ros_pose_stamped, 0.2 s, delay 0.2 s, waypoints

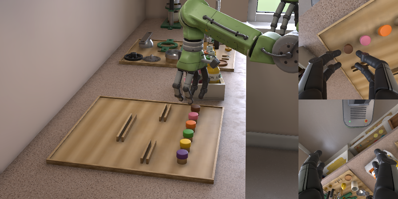R 356 -156 219, 0 0 -100, 0 100 0, 126, tips 18 -74 147, 18 74 147, -18 74 147, -18 -74 147. L 409 261 66, 0 -1 -100, -13 99 -1, 36, tips 18 26 146, 18 -26 146, -18 -26 147, -18 26 147. Base. Camera -437 1155 591, 70 -60 -40, -65 -76 0
right_pose: {position: {x: 0.3561, y: -0.1564, z: 0.2192}, orientation: {x: 0.000, y: -1.000, z: 0.000, w: 0.001}}
right_gripper: {position: 0.1261}
right_thumb: {thumb_x: 0.0184, thumb_y: -0.0738, thumb_z: 0.1467}
right_index: {index_x: 0.0184, index_y: 0.0736, index_z: 0.1467}
right_middle: {middle_x: -0.0184, middle_y: 0.0736, middle_z: 0.1467}
right_ring: {ring_x: -0.0184, ring_y: -0.0736, ring_z: 0.1467}
left_pose: {position: {x: 0.4089, y: 0.2613, z: 0.0664}, orientation: {x: 0.066, y: -0.998, z: 0.003, w: 0.000}}
left_gripper: {position: 0.0356}
left_thumb: {thumb_x: 0.0181, thumb_y: 0.0260, thumb_z: 0.1464}
left_index: {index_x: 0.0184, index_y: -0.0257, index_z: 0.1462}
left_middle: {middle_x: -0.0184, middle_y: -0.0260, middle_z: 0.1467}
left_ring: {ring_x: -0.0184, ring_y: 0.0258, ring_z: 0.1466}
base: {forward: 0.0000, left: 0.0000, turn_left: 0.000}

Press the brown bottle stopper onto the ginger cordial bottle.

right_pose: {position: {x: 0.3562, y: -0.1565, z: 0.2192}, orientation: {x: 0.000, y: -1.000, z: 0.000, w: 0.000}}
left_pose: {position: {x: 0.4092, y: 0.2612, z: 0.0417}, orientation: {x: 0.066, y: -0.998, z: 0.002, w: 0.000}}
left_gripper: {position: 0.0362}
left_thumb: {thumb_x: 0.0181, thumb_y: 0.0268, thumb_z: 0.1464}
left_index: {index_x: 0.0184, index_y: -0.0267, index_z: 0.1462}
left_middle: {middle_x: -0.0184, middle_y: -0.0271, middle_z: 0.1466}
left_ring: {ring_x: -0.0184, ring_y: 0.0262, ring_z: 0.1465}
base: {forward: 0.0002, left: 0.0002, turn_left: -0.001}
